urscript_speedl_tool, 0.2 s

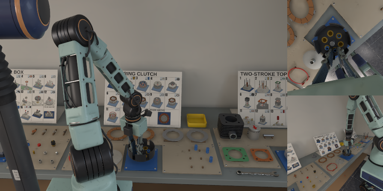R -42 761 915, 5 100 5, 84 -1 -55, 18. Base. Camera 824, -1 47 88, 100 2 0

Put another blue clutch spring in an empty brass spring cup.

speedl(in_tool([0.005, 0.001, -0.080, 0.00, 0.00, 0.00]), a=5)
rq_move(222)
set_base([0.000, 0.000, 0.00])
